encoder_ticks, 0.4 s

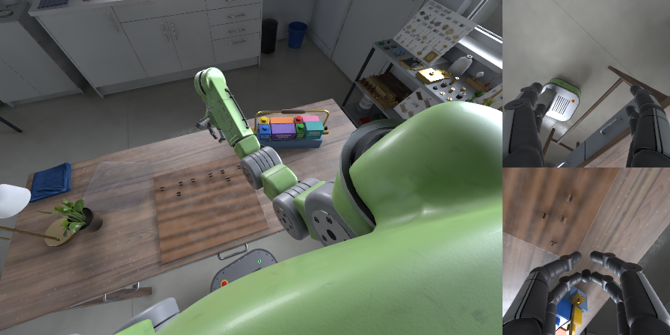R joints -2 23 33 56 121 146 105, 603 -182 152, 0 0 -100, 95 30 0, 12, tips 18 -14 147, 18 14 146, -18 15 147, -18 -15 146. L joints 93 -17 67 62 122 145 -124, 64 597 124, 0 0 -100, 89 45 0, 126, tips 18 74 147, 18 -74 147, -18 -74 147, -18 74 147. Torso joints 815. Base. Head -30 60. Camera 90 -32 784, 43 -25 -87, -50 -87 0
2031,2307,2425,2690,3429,3714,3246,12,18,-14,147,18,14,146,-18,15,147,-18,-15,146,3102,1853,2808,2749,3441,3697,642,126,18,74,147,18,-74,147,-18,-74,147,-18,74,147,815,0,0,2048,1707,2730

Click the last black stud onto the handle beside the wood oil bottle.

2127,2370,2389,2640,3458,3668,3381,12,18,-14,147,18,14,147,-18,11,145,-18,-11,146,3102,1860,2791,2763,3434,3705,636,126,18,74,147,18,-74,147,-18,-74,147,-18,74,147,816,0,0,2048,1707,2730
